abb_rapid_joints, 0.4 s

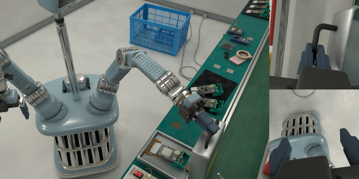R joints -22 9 2 71 -20 108 19, 425 -202 170, 0 0 -100, 0 -100 0, 94. L joints -11 21 -26 57 -37 20 -61, 713 472 286, 90 40 -15, -12 -10 -99, 10. Torso joints 250. Camera 1104 127 894, -70 16 -69, 21 98 1
T_ROB_R: MoveAbsJ [-21.6,8.9,2.1,70.5,-19.6,107.9,18.8], vmax, fine, tool0;
T_ROB_R: g_MoveTo 94.0;
T_ROB_L: MoveAbsJ [-11.0,20.9,-25.6,56.8,-37.0,19.9,-61.3], vmax, fine, tool0;
T_ROB_L: g_MoveTo 9.8;
Set_torso [250.4];

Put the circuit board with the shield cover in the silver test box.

T_ROB_R: MoveAbsJ [-21.6,8.8,2.1,70.6,-19.6,107.8,18.8], vmax, fine, tool0;
T_ROB_L: MoveAbsJ [-37.0,6.7,-37.2,78.9,-61.7,29.3,-36.4], vmax, fine, tool0;
T_ROB_L: g_MoveTo 0.0;
